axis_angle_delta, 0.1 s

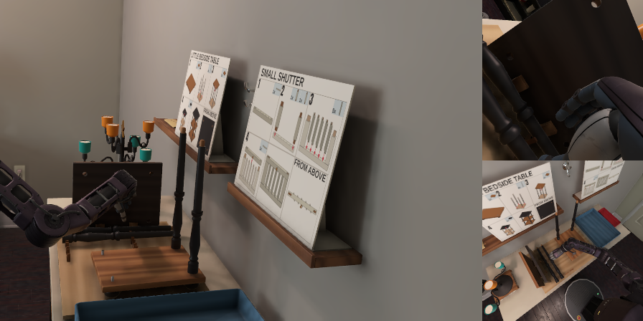R 536 -20 129, 30 24 -92, 0 97 25, 40, tips 13 14 104, 17 66 105, 4 67 105, -11 67 102, -23 69 92. Base. Camera 66 -1574 707, 48 85 -23, 88 -47 9

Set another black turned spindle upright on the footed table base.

position: -0.2 2.1 -1.4; rotation: 0.09 0.98 -0.15 10.2; gripper: 3.8; thumb: 0.0 -0.1 0.0; index: 0.0 -0.1 0.0; middle: -0.1 0.0 0.0; ring: 0.0 0.0 0.0; little: 0.0 -0.1 0.0
